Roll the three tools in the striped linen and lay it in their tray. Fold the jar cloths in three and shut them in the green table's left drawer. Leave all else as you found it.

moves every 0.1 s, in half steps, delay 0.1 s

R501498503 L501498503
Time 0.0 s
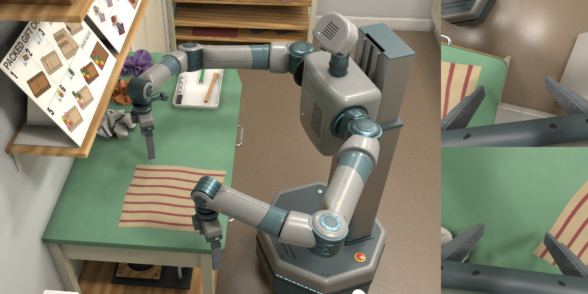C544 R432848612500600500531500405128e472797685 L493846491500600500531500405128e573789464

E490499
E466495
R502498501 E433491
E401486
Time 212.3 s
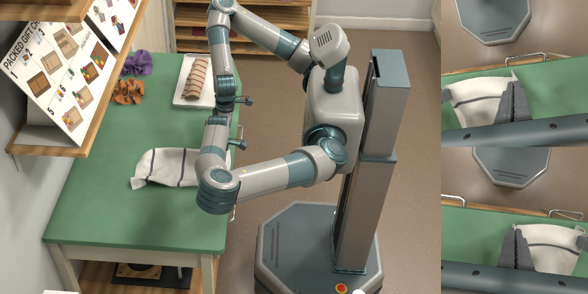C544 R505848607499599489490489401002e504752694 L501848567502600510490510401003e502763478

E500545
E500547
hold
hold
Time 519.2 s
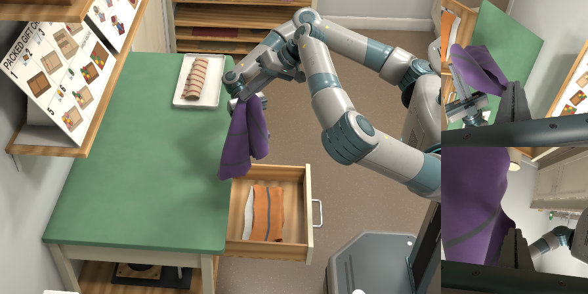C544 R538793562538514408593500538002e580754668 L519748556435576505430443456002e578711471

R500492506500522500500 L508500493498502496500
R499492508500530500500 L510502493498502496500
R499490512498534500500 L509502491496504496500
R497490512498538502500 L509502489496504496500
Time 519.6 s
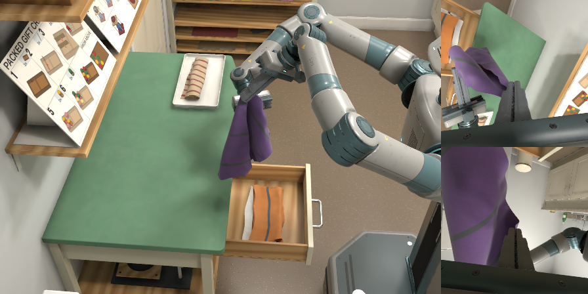C544 R538792564524514404597500524002e585753675 L519748555437577505428445458002e578711470

R497490512498538502500 L507502489496504496500
R497490512498538500500 L507502489496504494500
R495490514498538500500 L509502489496504494500
R495490514498540500500 L509502489498504494500
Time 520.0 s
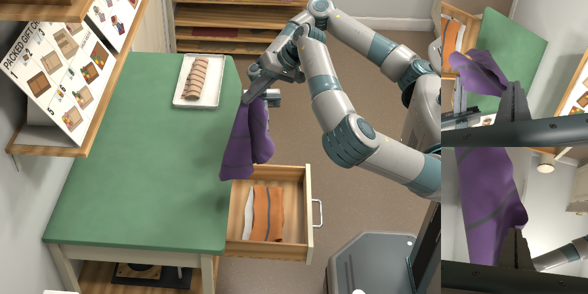C544 R537791566500512401600500500002e594753686 L520749554439579505425446461002e578711469

R495490516498540500500 L509502489498504494500
R495490514500538500500 L509504487496504494500
R493490517500538500500 L509504487496506494500
R491490515500538500500 L509506485496506494500
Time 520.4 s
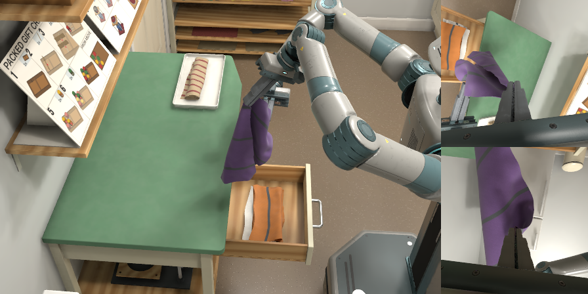C544 R536789569476512404597500476002e604757696 L522750552443582505422448465002e578712468

R489490515500538500500 L509506483495506492500
R489490515502538500500 L511508481495506492500
R489492517502538500500 L511508483495506492500
R489492519502538500500 L511506483495506492500
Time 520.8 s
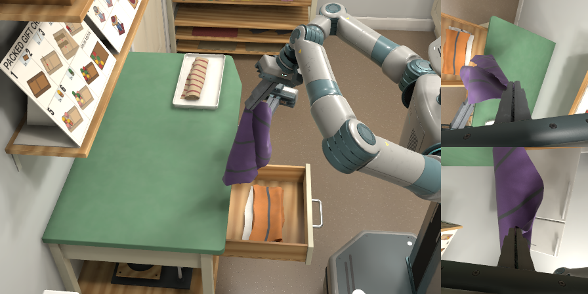C544 R533788572454513412589500453002e610768702 L523751549447584504419450469002e578713466

R489490519502538500500 L509506483495506492500
R489488519502540500500 L509506483495506492500e501504492
R489488519502540500500e485558485 L511508483495506492500
R493486519508534497500e479522482 L513508481495508490500
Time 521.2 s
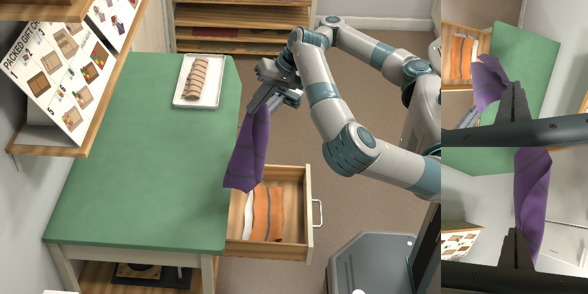C544 R531787576434515426575501434002e611782703 L524753547451587504416453474002e578714464

R497486516517528493500e473476484 L516512479495508488500
R505488512527516488500e475434488 L516516477495508488500
R511492507533506485500e481408489 L516518477497508488500e494512494
R513492507535500483500 L516518479497508488500
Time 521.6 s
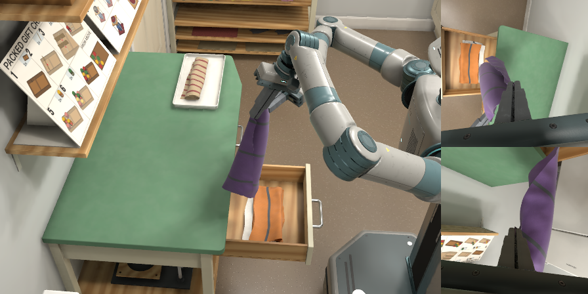C544 R531785579425525439564506424002e607780700 L527756543457590503411459479002e578715462

R513490507535498483500 L519518481497508488500
R513490507535498481500 L519518481495508488500
R515490507535498481500 L517518481495508488500
R515490507537498481500 L517516481495508488500
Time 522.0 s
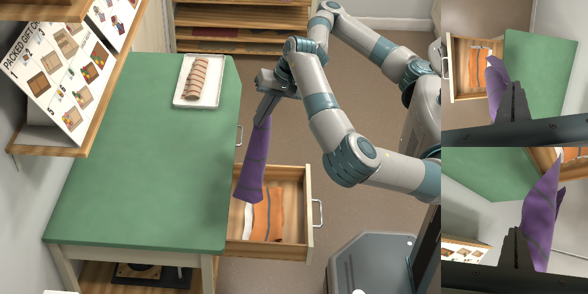C544 R533783580429545445566515427002e605763698 L529759540464593503408465485002e578717459

R515490509537496483500 L517516481497508488500
R515490507535496483500 L517516481497508488500
R517490507535494481500 L517518481497508488500
R516492503533490481500e485436463 L517518483497508488500
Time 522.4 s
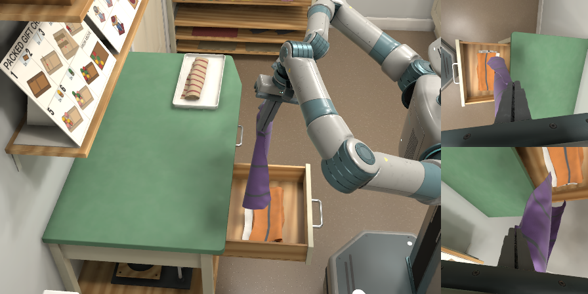C544 R535782582437564456570523432002e603749693 L532762537471596503405471490002e577719457

R516494499531486480500 L517520485497508488500
R516496497527484480500 L515520487497508488500
R516496495527482480500 L515520489497506488500
R516496495525480480500 L515518491497506488500
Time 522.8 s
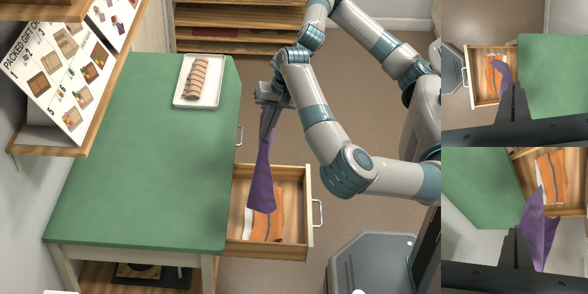C544 R538781582449578464579525443002e600739687 L534766534478598502403478495002e576722455

R516496495524478478500 L513518489497506490500
R516494495524478478500 L513518489499506490500
R516494495524480478500 L515518489499506490500
R516496497525480480500 L515518489499506488500
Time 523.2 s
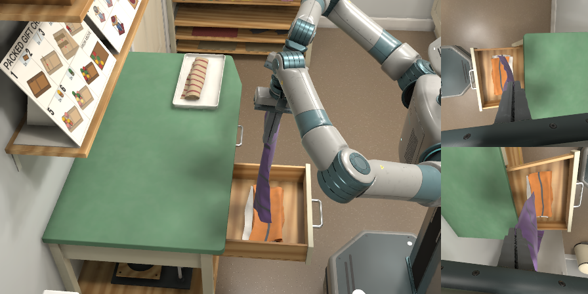C544 R540781582465589471588521458002e596734679 L536770532484599502401484499002e575724454

R518496497525480480500 L515518489499506488500
R518494497525478480500 L515518489497506488500
R516492497524480478500 L515518489497506490500
R516492499526480478500 L515520489497506490500
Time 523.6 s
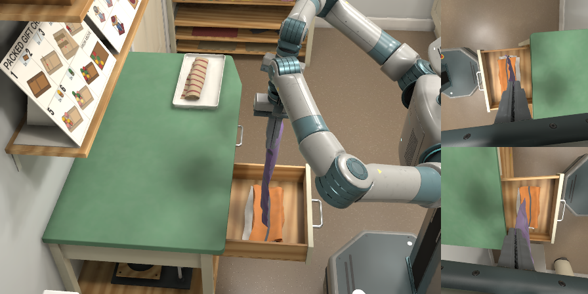C544 R543780581480596482595514473002e591730671 L539774530492600501400492503002e574727453

R516494499525480480500 L513520491499506488500
R514494499523482482500 L513516491499506490500
R512494499519484485500e482486451 L512512493499506492500
R510496501515488489500 L510508493500504494500
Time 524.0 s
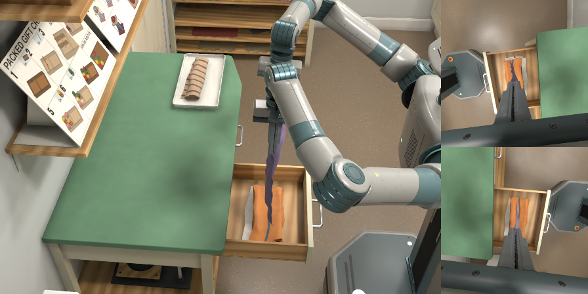C544 R545779581495600495599505486002e586727660 L541777529498600500400498507002e573730452

R508496501511492491500 L508506495500502494500e498504500
R506496502506496496500 L506504498
hold
hold
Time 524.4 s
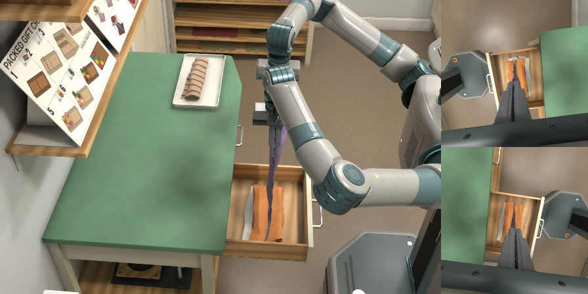C544 R546779581500600501600500491002e585725655 L541779528501600500400501508002e573730452

hold
hold
hold
L502498502
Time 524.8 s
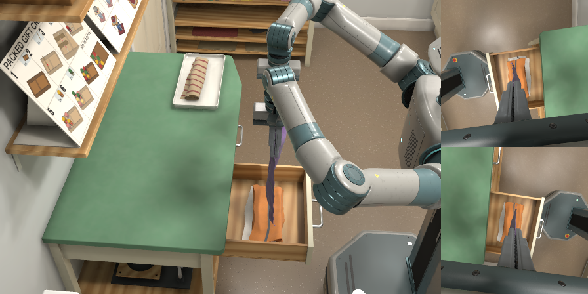C544 R546779581500600501600500491002e585725655 L542779528501600500400501508002e573730452

L502498504
hold
R502498500500498500500
hold
